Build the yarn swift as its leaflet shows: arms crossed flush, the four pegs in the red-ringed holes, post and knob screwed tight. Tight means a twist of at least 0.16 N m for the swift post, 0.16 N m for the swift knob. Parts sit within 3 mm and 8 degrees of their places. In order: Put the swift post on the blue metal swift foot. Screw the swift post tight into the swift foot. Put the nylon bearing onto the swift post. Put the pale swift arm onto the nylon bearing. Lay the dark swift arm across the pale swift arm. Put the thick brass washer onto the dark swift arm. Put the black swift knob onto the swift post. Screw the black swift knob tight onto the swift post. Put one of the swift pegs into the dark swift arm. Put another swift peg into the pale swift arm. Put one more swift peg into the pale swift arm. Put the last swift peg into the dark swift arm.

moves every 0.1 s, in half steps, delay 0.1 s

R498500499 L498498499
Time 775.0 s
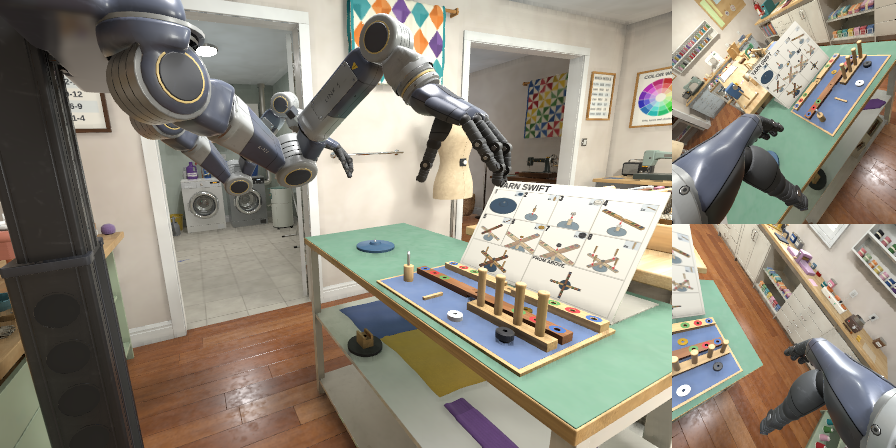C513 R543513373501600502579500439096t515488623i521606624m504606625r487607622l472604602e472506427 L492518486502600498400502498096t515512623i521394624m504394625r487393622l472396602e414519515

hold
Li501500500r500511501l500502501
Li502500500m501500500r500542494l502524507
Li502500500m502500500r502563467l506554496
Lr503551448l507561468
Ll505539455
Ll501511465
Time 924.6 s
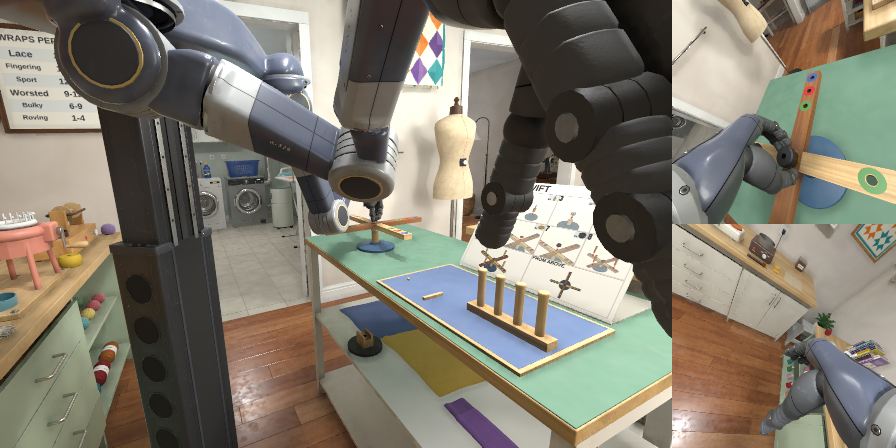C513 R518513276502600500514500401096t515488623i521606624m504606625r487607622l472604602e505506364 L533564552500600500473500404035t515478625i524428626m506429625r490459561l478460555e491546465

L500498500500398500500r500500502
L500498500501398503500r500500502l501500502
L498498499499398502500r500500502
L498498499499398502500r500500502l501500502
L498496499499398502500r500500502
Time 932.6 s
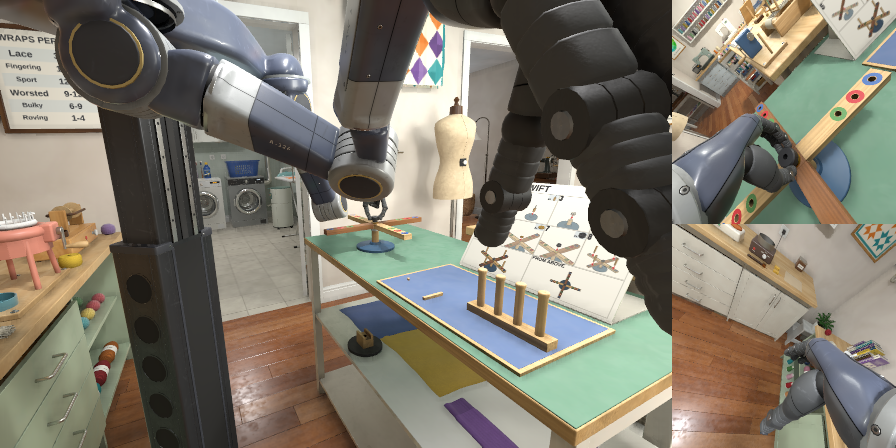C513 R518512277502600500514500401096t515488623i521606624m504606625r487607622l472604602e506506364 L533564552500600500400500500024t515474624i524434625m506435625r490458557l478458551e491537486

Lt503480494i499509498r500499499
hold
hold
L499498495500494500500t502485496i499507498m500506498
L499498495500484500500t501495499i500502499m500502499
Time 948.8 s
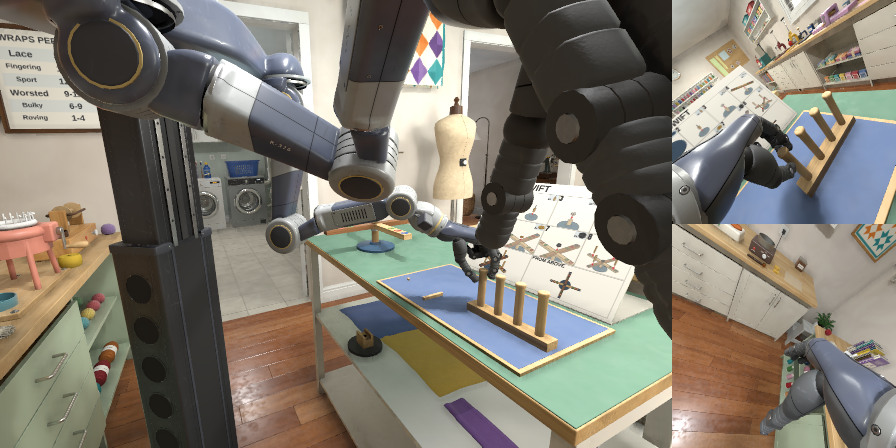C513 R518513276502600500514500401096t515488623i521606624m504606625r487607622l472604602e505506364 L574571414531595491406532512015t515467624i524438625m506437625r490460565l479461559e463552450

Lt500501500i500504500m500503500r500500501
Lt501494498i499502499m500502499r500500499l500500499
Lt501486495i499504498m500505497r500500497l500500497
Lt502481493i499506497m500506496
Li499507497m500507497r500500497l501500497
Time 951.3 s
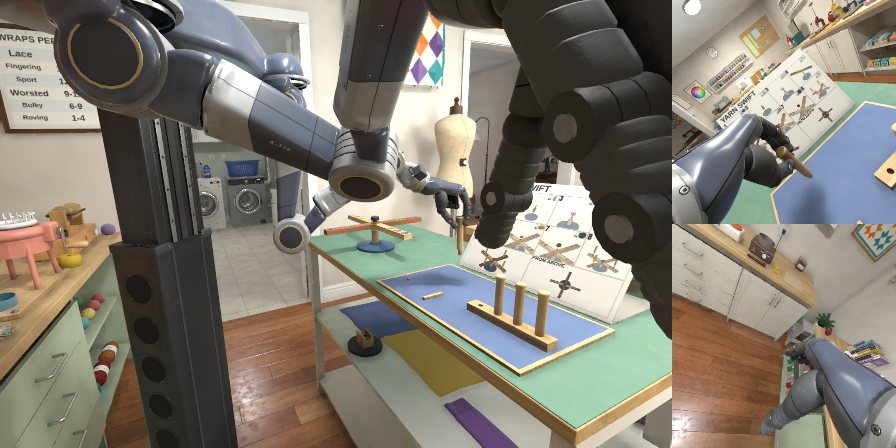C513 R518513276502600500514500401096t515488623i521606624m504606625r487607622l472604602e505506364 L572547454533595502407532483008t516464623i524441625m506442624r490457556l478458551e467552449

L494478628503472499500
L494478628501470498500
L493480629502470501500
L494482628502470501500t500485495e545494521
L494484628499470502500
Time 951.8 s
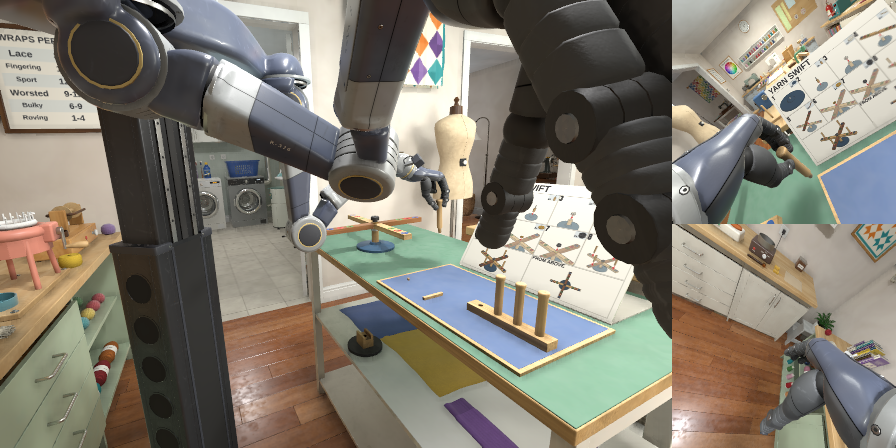C513 R518513276502600501514500401096t515488623i521606624m504606625r487607622l472604602e505506364 L571542489531595511415532459008t515464623i524441625m506442625r490457556l478458551e477551451

L493486629498470503500
L493488629498472503500
L493490629496472502500
L493492629495472504500
L493492629497470505500
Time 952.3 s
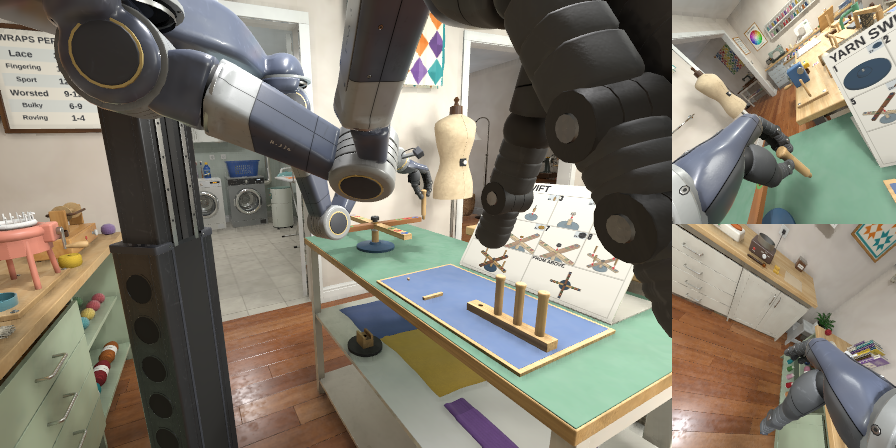C513 R518513276502600500514500401096t515488623i521606624m504606625r487607622l472604602e505506364 L569539525523596515428527436008t515464624i524441625m506441625r490457556l478458551e493546462

L494492628498470503500
L494494628498472503500
L495496626498472503500
L495498622498472503500
L496508592499478502500
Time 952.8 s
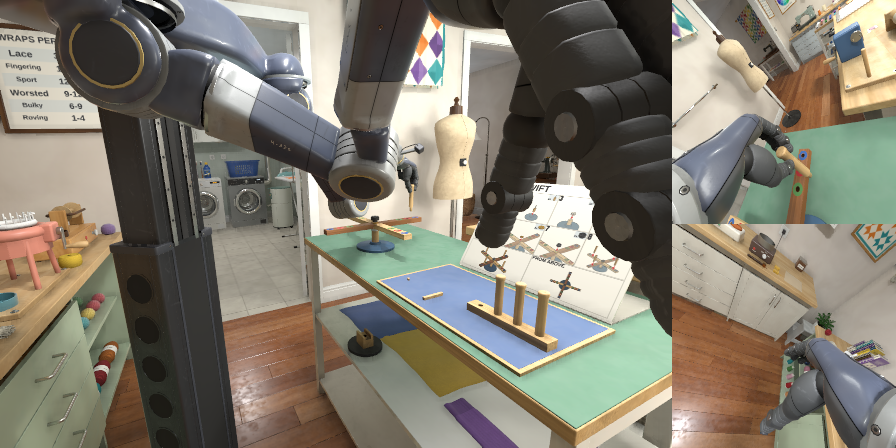C513 R519512277502600500514500401096t515488623i521606624m504606625r487607622l472604602e505506364 L568539560515598516446521418008t515464624i524441625m506441625r490457556l478458551e506534477

L495524548500488500500
L497528514
L497514501
L499502497
hold
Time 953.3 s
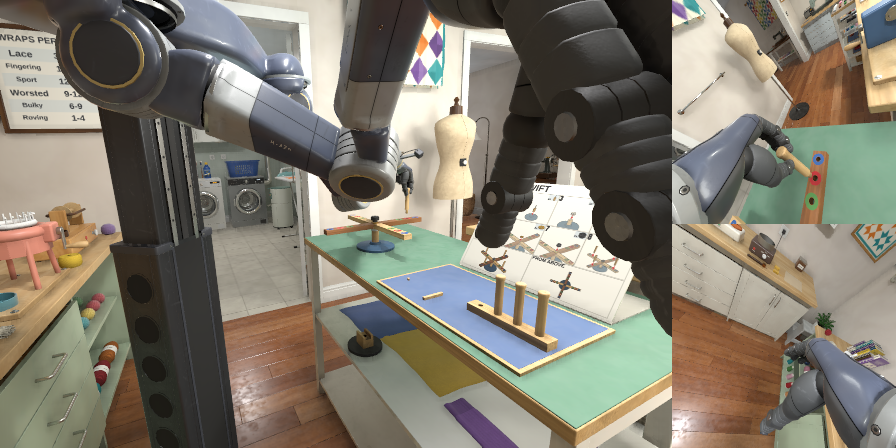C513 R518513276502600500514500401096t515488623i521606624m504606625r487607622l472604602e505506364 L567543567514598516451521416008t515464624i524441625m506441625r490457556l478458551e506532479

hold
hold
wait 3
L495504493502500497500
L493512492505500496500
L494514494t502485495m500506498
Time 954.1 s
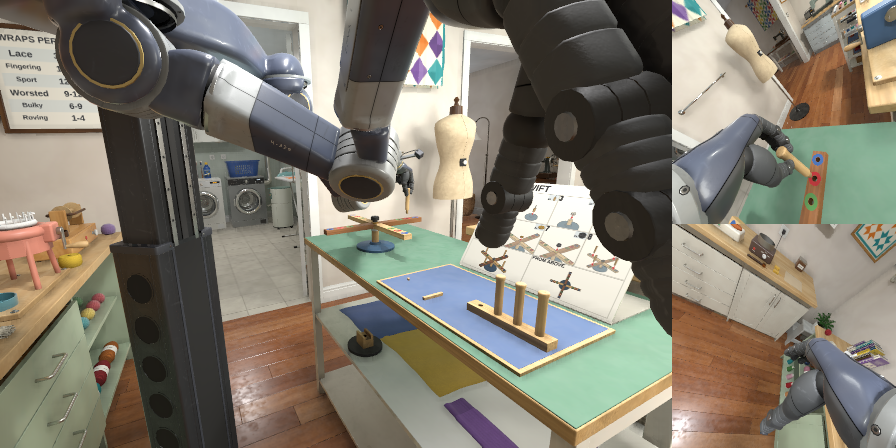C513 R519513276502600500514500401096t515488623i521606624m504606625r487607622l472604602e505506364 L567545566515597517451523416008t515464624i524441625m506441625r490457556l478458551e505534478

L497512498501500498500
L497510498
L497508498
L498506499
L498506499t501486495i499507498
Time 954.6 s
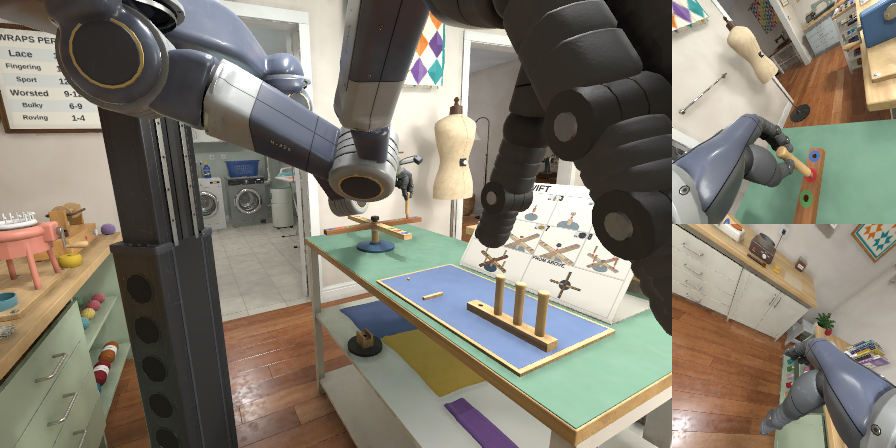C513 R519512276502600500514500401096t515488623i521606624m504606625r487607622l472604602e505506364 L567548566516597518451524416008t515464624i524441625m506441625r490457556l478458551e504536477

L497508498m499505498
L497508498
L497506498
Lt501487496i498506498m500505498
Lt502488496
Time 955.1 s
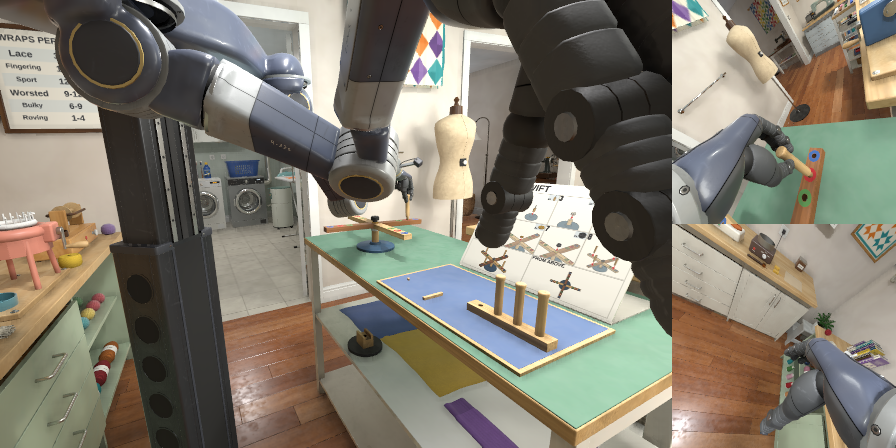C513 R518512276502600500514500401096t515488623i521606624m504606625r487607622l472604602e505506364 L567550566516597518451524416007t515464623i524442625m505441625r490457556l478458551e503536476

hold
L498496499i499506498
L498492499t501489496
L498486499
L497480498
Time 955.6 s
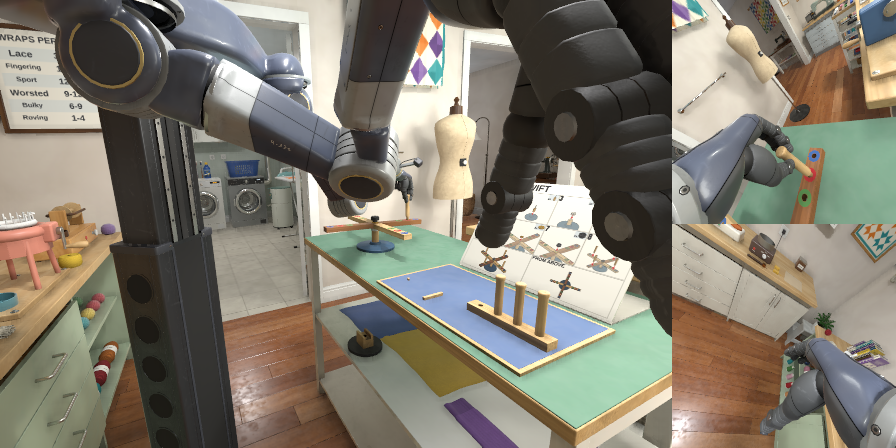C513 R518512276502600500514500401096t515488623i521606624m504606625r487607622l472604602e505506364 L567550566516597518451524416008t516464624i524441625m506441625r490457556l478458551e504536476

L497478498
L498478499
L498480499
hold
hold
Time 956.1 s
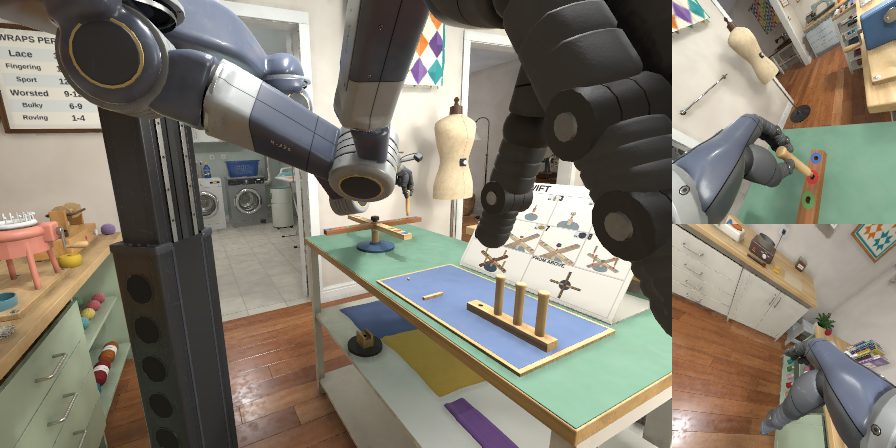C513 R518513276502600500514500401096t515488623i521606624m504606625r487607622l472604602e505506364 L567545566516597518451524416008t516464623i524441625m506441625r490457556l478458551e505535477

hold
L497500498503500502500
L497504498504500505500
L499508497
L498510499502500501500
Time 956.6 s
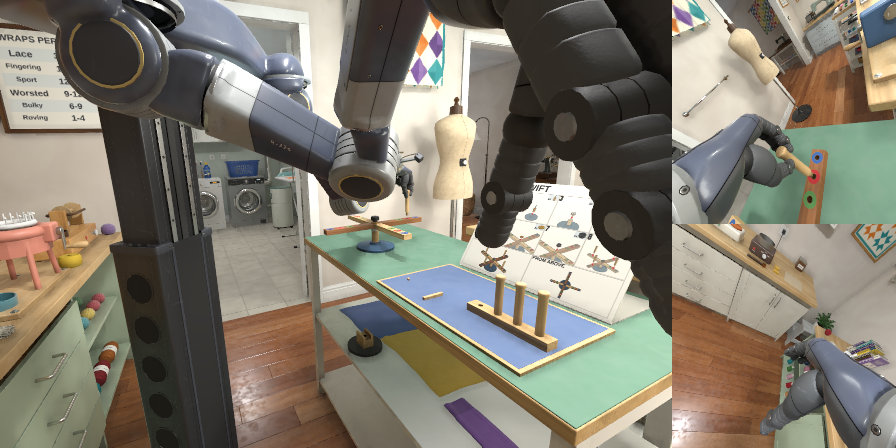C513 R518512276502600500514500401096t515488623i521606624m504606625r487607622l472604602e505506364 L567546566514597520451524417008t516464623i524441625m506441625r490457556l478458551e505535477

L497510498
L497508498
L498506499
L498504499
L498502499
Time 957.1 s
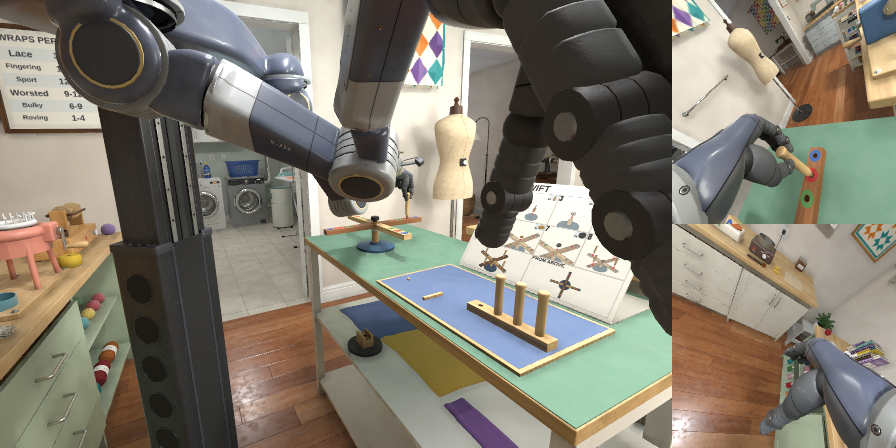C513 R518512276502600500514500401096t515488623i521606624m504606625r487607622l472604602e505506364 L567549566514597521450525417008t516464623i524441625m506441625r490457556l478458551e504536476

L496500500
hold
hold
L495498497
L496498495
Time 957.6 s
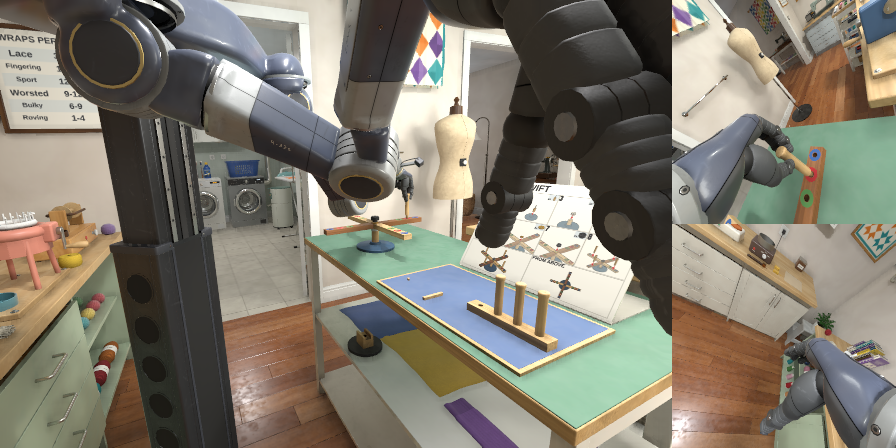C513 R518512276502600500514500401096t515488623i521606624m504606625r487607622l472604602e505506364 L567549566514597521450525417008t516464623i524441625m506441625r490457556l478458551e504536476

hold
L499496497t500488496
L501496498
hold
L500498500
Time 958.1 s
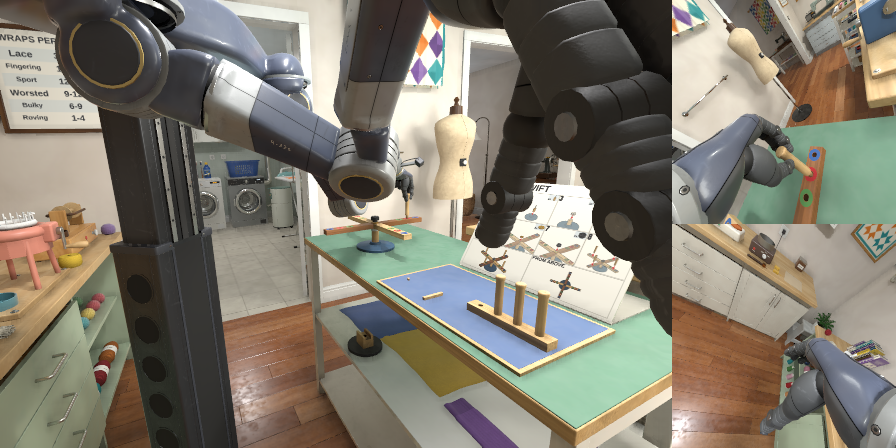C513 R519512276502600500514500401096t515488623i521606624m504606625r487607622l472604602e505506364 L567549566514597521450525417008t515464623i524441625m506441625r490457556l478458551e504536476

L497498501
L496498500
L495500497
L497504498
L497506498
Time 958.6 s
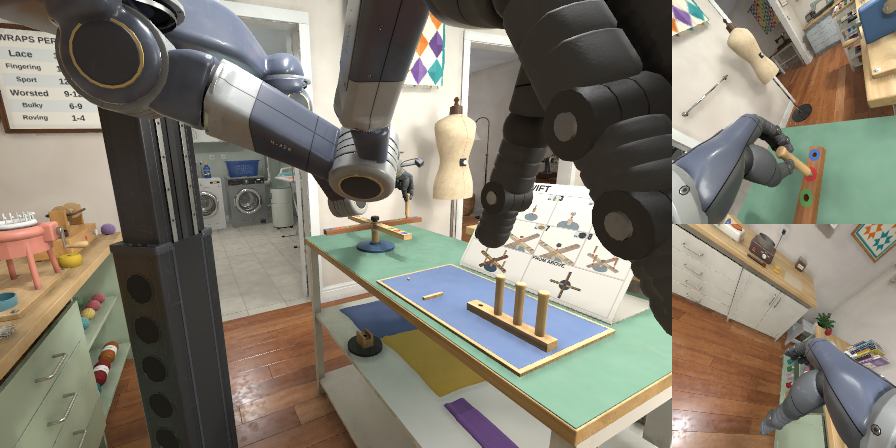C513 R518512276502600500514500401096t515488623i521606624m504606625r487607622l472604602e505506364 L567550566514597521450525417008t515464623i524441625m506441625r490457556l478458551e504536476

L497504498
hold
L498498499
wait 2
L498502499
L498508499502500501500
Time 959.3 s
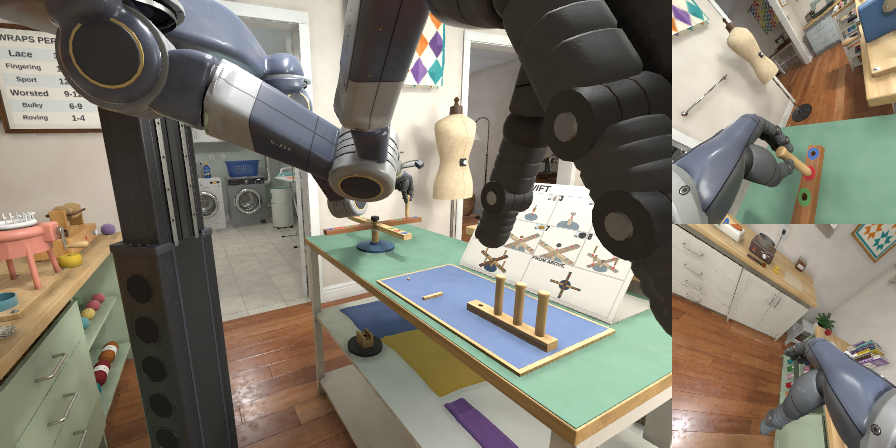C513 R518512276502600500514500401096t515488623i521606624m504606625r487607622l472604602e505506364 L567551566514597521450525417008t515464623i524441625m506441625r490457556l478458551e503536476

L498510499
L498508499
hold
hold
hold
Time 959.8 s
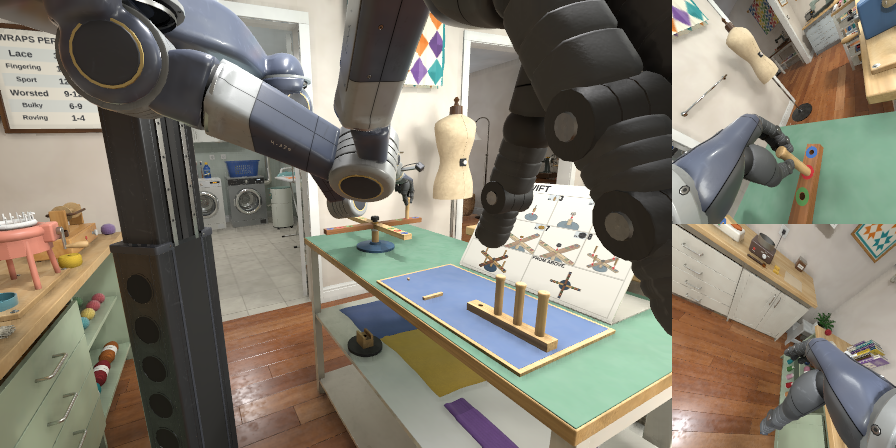C513 R518512276502600500514500401096t515488623i521606624m504606625r487607622l472604602e505506364 L567553566513597521450525417008t515464623i524441625m506441625r490457556l478458551e503537475

Lt500494498i499503499m500502499
Lt499500500i500501500m500501500
Lt500502500i500498500m500499500
Lt500503500i500497500m500497500
Lt500503500i500496500m500496500
Lt500508500i500492500m500491500r500501502l500501501
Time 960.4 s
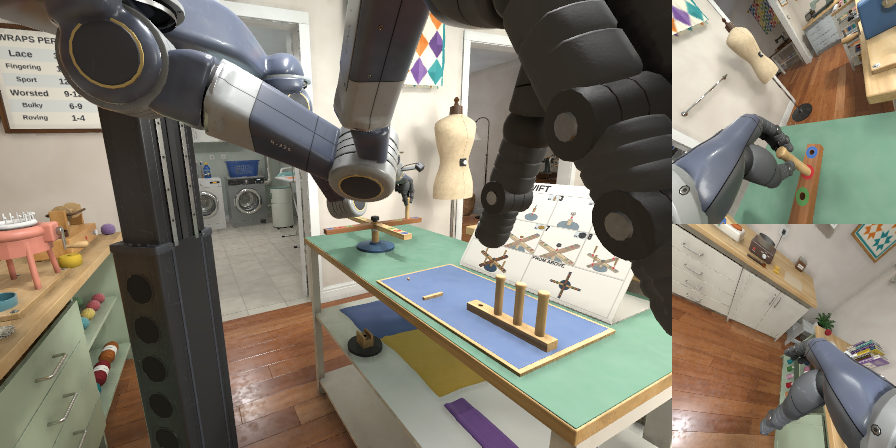C513 R518512276502600500514500401096t515488623i521606624m504606625r487607622l472604602e505506364 L567553566513597521450525417013t515467624i524439625m506439625r490457556l478458551e503537475

Lt500513500i500488500m500488500r500504503l500500503
Lr500501505l500501504
Li500494500m501494500r500501503
Lr500500502l501502505
Lt500501501r500499504l501502503
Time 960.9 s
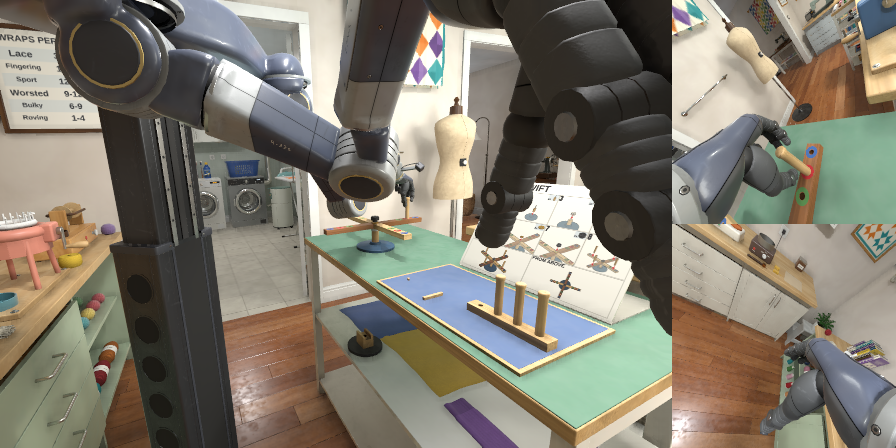C513 R518512276502600500514500401096t515488623i521606624m504606625r487607622l472604602e505506364 L567553566513597521450525417039t515480624i524426625m506426625r490459561l478459555e503537475

Lr500499504l501501503
Ll500500502
Lr500500502
L498482496r500501501e500496507
L498454496e506490513
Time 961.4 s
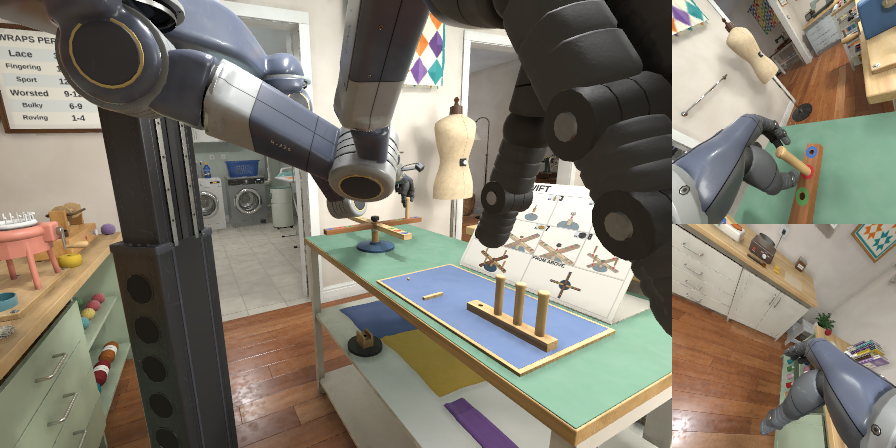C513 R518512276502600500514500401096t515488623i521606624m504606625r487607622l472604602e505506364 L567553566513597521450525417040t515481625i524426625m507425625r490458565l478461559e503537476

L498434480500502500500r500501501
L499428449499508497500
L502444416499516497500
L505470387499522497500
L506488372500524496500
